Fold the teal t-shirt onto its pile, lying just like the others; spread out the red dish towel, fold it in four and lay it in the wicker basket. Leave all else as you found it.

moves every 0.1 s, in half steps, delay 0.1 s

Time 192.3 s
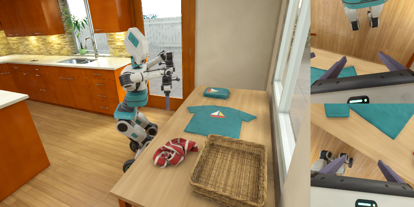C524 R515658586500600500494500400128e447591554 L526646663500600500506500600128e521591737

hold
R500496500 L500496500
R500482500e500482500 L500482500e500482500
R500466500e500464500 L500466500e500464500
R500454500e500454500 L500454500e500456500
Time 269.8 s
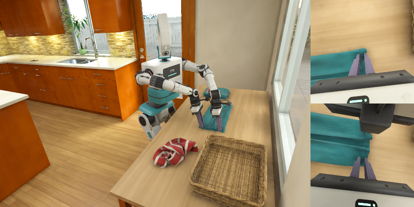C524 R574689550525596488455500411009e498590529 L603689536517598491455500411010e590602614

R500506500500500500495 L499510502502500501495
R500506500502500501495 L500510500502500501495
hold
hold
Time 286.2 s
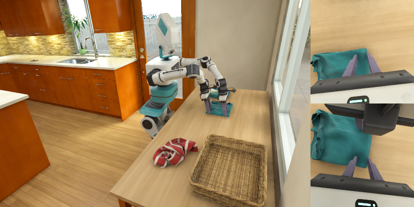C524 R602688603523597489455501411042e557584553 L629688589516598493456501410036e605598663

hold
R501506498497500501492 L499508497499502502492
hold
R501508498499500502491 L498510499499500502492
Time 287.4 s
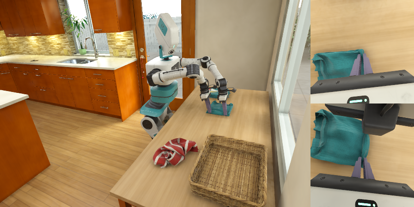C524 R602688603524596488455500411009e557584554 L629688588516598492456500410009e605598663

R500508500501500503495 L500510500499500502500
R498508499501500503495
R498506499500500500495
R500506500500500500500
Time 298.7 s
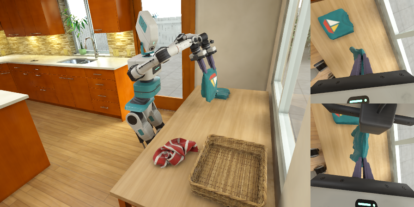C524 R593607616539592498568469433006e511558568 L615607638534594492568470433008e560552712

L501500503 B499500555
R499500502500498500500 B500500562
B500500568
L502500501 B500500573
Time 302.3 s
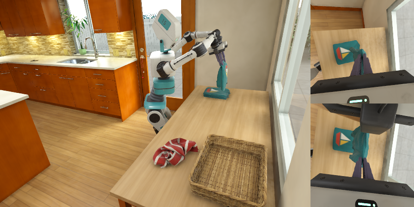C524 R640607664538592510584470456006e576558595 L655607692534594502585470456008e581552746

hold
hold
L501500498
hold
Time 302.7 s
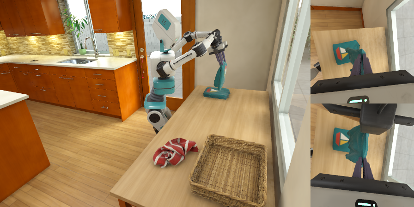C524 R640607665538592509584469456006e576558595 L654607692535594501585469456008e581552747

hold
hold
hold
R500500500
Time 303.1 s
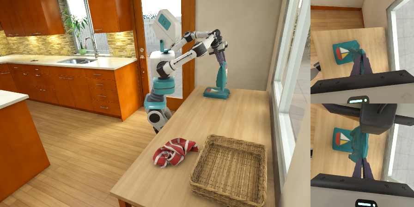C524 R640607665538592509584469456006e576558595 L654607692535594501585469456008e581552747

hold
hold
hold
hold
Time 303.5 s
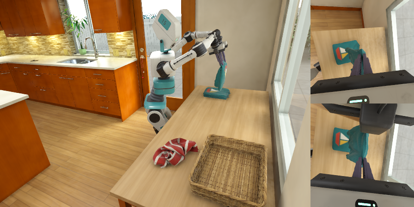C524 R640607665538592509584469456006e576558595 L654607692535594501585469456008e581552747

hold
hold
hold
hold
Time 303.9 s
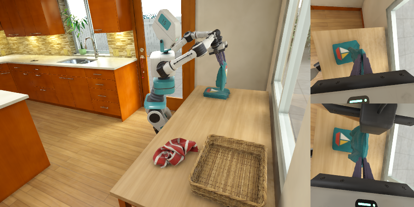C524 R640607665538592509584469456006e576558595 L654607692535594501585469456008e581552747

hold
hold
hold
hold
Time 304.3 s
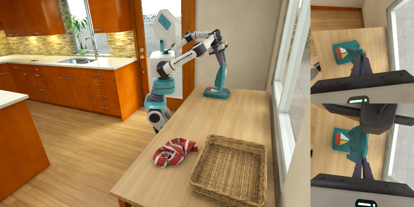C524 R640607665538592509584469456006e576558595 L654607692535594501585469456008e581552747

hold
hold
hold
R507500500 L508500503
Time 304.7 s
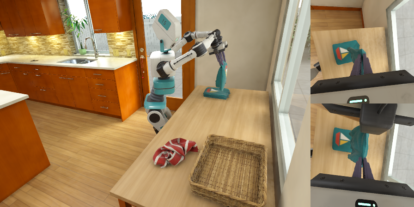C524 R640607665538592509584469456006e576558595 L654607692535594501585469456008e581552747

R516500501498500499500 L517500504
R525500505 L525502505499500497500
R534500506499500497500 L533502505498500496500
R542502506499498494500 L539502507498500496500
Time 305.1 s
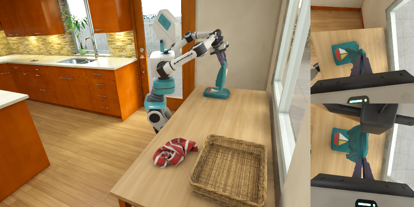C524 R643607665539592509584469456006e577559597 L658607693535594501584469456008e582553746

R544504506 L543502508498498496500
R543504505498498496500 L543504508499498494500
R542504506496498495500 L540504505499500494500
R539504503497500493500 L538504504499500494500
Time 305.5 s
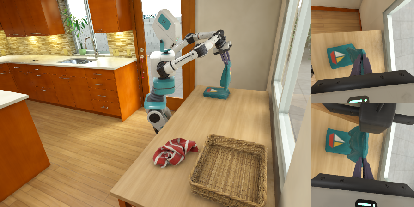C524 R653608667541591508584466457006e579561603 L667608694538593500584466458008e584556743

R538506501499500494500 L538504501497500493500
R536510500497500493500 L536510500497500493500
R536518500497500493500e507508519 L536518500497498493500
R533528501497500493500e507510514 L534528499497500493500
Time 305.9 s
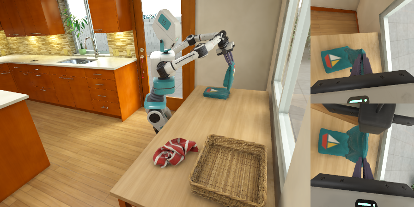C524 R661609667544589507583462459006e581564608 L675609695541591499583462458008e587560740

R530534499497500493500 L533536498497500493500
R523538499497500493500 L523538499497500493500
R514540500497500493500 L513540499
R503540499 L503540502498500496500
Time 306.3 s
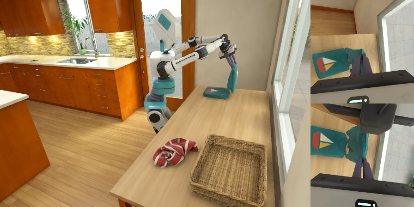C524 R667616667548588505581458460006e583567610 L681617695545589497581457460008e589564739

R493542503 L495540504
R489542505 L488540507
R486542507 L486542507
R483540508e502506494 L483542508
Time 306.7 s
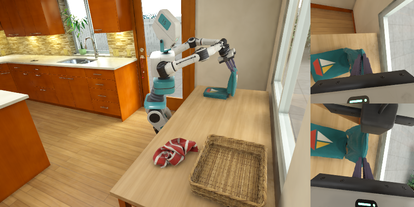C524 R667626668550587504580456460006e584571608 L681625696547588496580456460008e590566744

R482538509e501502496 L483538510
R482534509 L480534511
R480532511 L479532513
R478532511 L478532511
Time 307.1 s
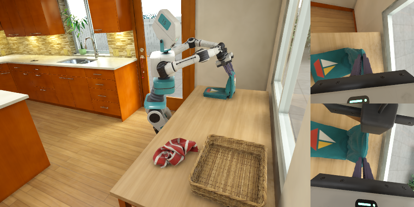C524 R663634670550587504580456460006e584572607 L677634698547588496580456460008e589567750

R475532512498500499500 L475530512
R472530513 L472530513
R471530514 L471530514498500499500
R471528514 L471528514e489494527
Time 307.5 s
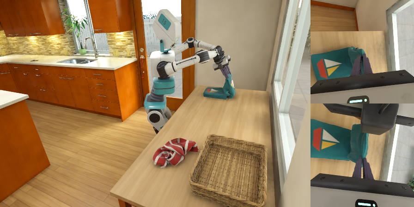C524 R658641672550586504580455460006e585573606 L671641700547588496580456460008e588568755

R470528516 L470528516e490492522
R467528516498500499500 L470526516
R467528516 L469528517
R467526516 L466526518501500498500
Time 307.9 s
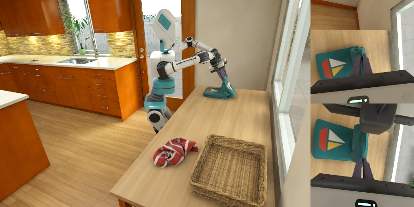C524 R651647676551586504580455460006e585575607 L665647703548588495580455461008e585566761

R467526516e500498510 L466526518e490510532
R466526518 L465526515e492522536
R466526518499500497500 L467528516498500499500
R467526516 L469526517
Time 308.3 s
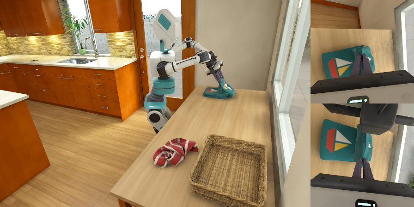C524 R644653679551586503580454460006e586575609 L657653707548587496579454460008e583569767

R468526515 L467526516e490516529
R470526516 L467526516e492528533
R469526517498500499500 L469526517498500499500e490526532
R469524517498500496500 L470526516499500497500e489524531
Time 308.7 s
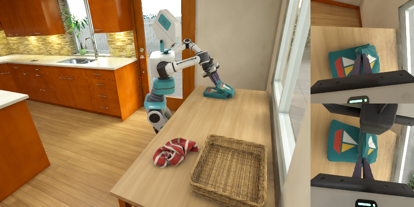C524 R637659683552585503579453461006e586576611 L650659711549587495579453461008e581573774

R467524516 L470526516499500497500e489532531
R468524515498500499500 L470524516499500497500e488532533
R468526515498500499500 L469524517499500497500e485532533
R467526516498500496500 L467524516498500496500e483534532
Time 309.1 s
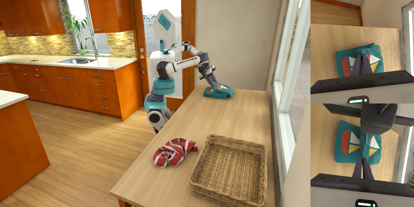C524 R630664686554584502578451461006e587578616 L644664714551586494578451461008e579579781

R467524516 L467526516e483530529
R469522517499500497500 L467524516e481532531
R467524516499500497500 L467524516499500497500e479536531
R470522516 L470522516
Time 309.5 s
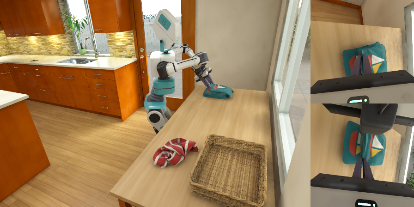C524 R623670690556583501577449462006e587580621 L636670718553585493577449462008e575586788

R474518514498500499500 L474518514498500499500
R483512508 L482512509
R486508507498500499500 L487510508
R493504503 L492506504501500498500
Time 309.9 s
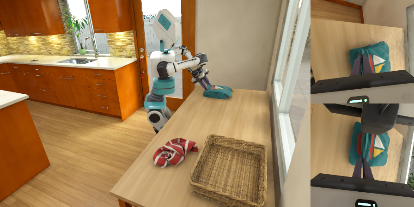C524 R617674693557582501576448462006e587583626 L631673720554584492576448462008e571591792

R497502501 L497502501
hold
hold
hold
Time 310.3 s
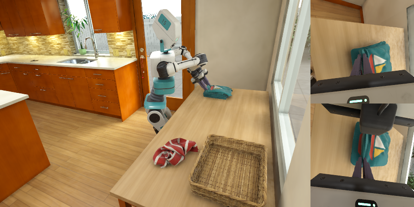C524 R616674693557582500576447462006e587583627 L630674721554584493576447462008e571591792

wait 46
R499500502 L499500502
R496502502 L496502502e492512512
R492502504 L492504504498502499500e488520511
R489504505499500497500 L489504505e487514513
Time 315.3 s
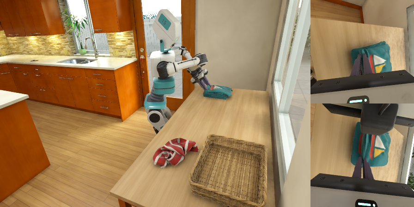C524 R616674693557582500576447462006e587583627 L629674721555584493576447462008e570592793

R487504505 L488504507498500499500
R489504505 L488504507
R488504507 L488504507
R489504505498502499500 L489504505
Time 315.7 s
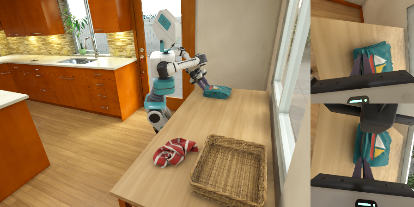C524 R613675695558581500576446462006e586584629 L627675722555583492575446462008e567595795

R492502504 L492504504498500499500
R496502502 L495504504
R497502501
hold
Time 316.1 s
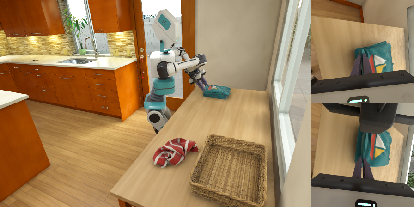C524 R612676695559581499575446462006e586585631 L625676723556583491575445463008e566595797

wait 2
R499500502500498500508 L499500502501500498506
R499500502500498500522 L497500501501500498520
R497500501 L497500501
R497500501 L497500501
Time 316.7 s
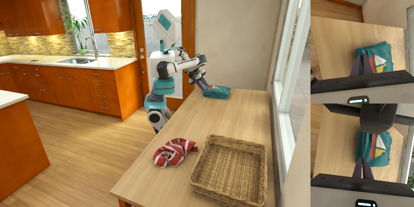C524 R611676696558581500575446463012e586585631 L625676723556582491575445463019e566596797

R499500502501500498500
hold
hold
hold
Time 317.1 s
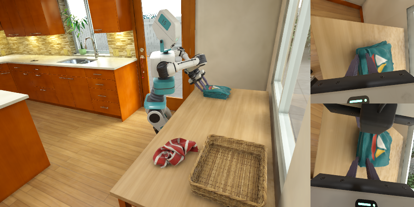C524 R611676696559581500575445463028e586585631 L625676723556582491575445463028e565596797

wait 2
R495498504 L495498504502500501500
R488494507501500503500 L488494507
R482492509e497490508 L482490509502500504500
R479488510501500506500 L478488511503500507500
R475484512504500508500 L478484511503500507500
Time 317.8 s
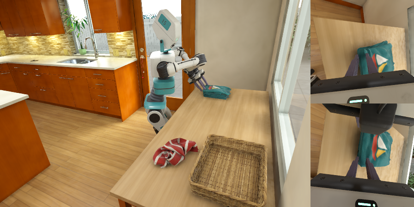C524 R609675697558581500576446463028e586584632 L622675725555583492576447462028e564595798

R476480510505500511500 L478480511506500509500
R478476507505500513500 L477476509507500512500
R481472504505500513500 L479472505507500514500
R482468502507500514500 L482468502507500514500
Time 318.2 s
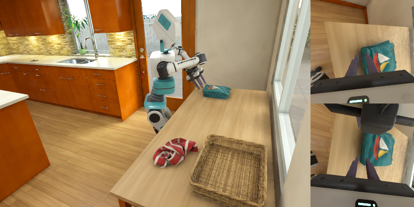C524 R603671699551586503580454461028e586582630 L617670727549587495579453460028e562592799

R481464499507500514500 L482466498507500514500
R485466497508502513500 L485466494507500514500e517468482
R489470495507500512500 L487470494507500512500
R492476494503500509500 L492476494506500509500
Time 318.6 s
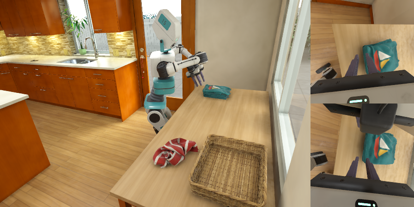C524 R600663699543590508584464458028e586580624 L614663727539592500583464458028e564586797

R495482497501500506500 L495482497503500507500
R498490499
R500498500502500501500 L500498500
hold
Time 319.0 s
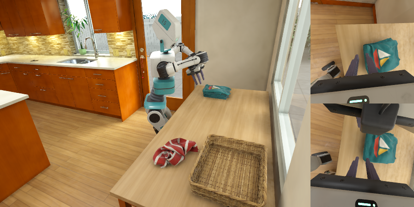C524 R598659698538592509585469458028e586578620 L612659726535594502585469457028e566584795

hold
R501494488499502502503 L499496502502504501503
R499486473499504504505e497484476 L497488505504510505505
R500478457501508506500 L494480508504516508500
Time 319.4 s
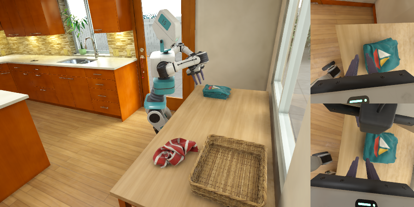C524 R598659697537592510585470457028e587578619 L612659726534594502585470456028e566583795

R499474444502510508507 L493474510506520509503
R499468434499512512500 L493468510508526510500
R502464426498514513503 L492466509508530513500
R503466425501516513500 L490468510510530514500
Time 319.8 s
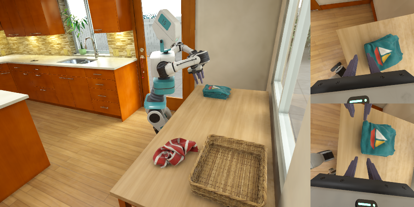C524 R599653686532594508584475451035e585575607 L611653728528596501579478442036e564581796

R504472426501516513500 L492470509510530514504
R507476430499514512500 L495472504509532511500
R509480434499514512500e478492444 L496474502508532510500
R509484436500516510500 L496478502506532509500
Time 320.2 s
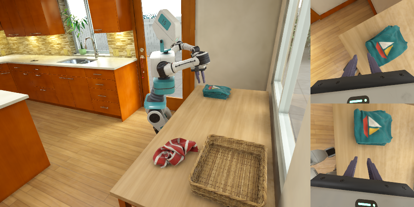C524 R600646670524597505580483442038e582574591 L609647729519598502564489424040e564579796

R511486437500516507503 L497478498503532507500
R513486439499516504500 L496478495501534506500
R513486441499516504500 L496478495503534507500e501486496
R517488444501516506500 L495480494503534507500
